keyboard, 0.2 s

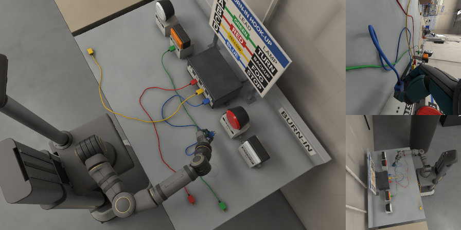R 158 1202 308, 62 70 35, -49 0 87, 8, tips 13 25 104, 13 54 105, 6 38 53. Base. Camera 1255, 0 95 32, 100 0 0

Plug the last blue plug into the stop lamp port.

> d16 f2 w6 x8
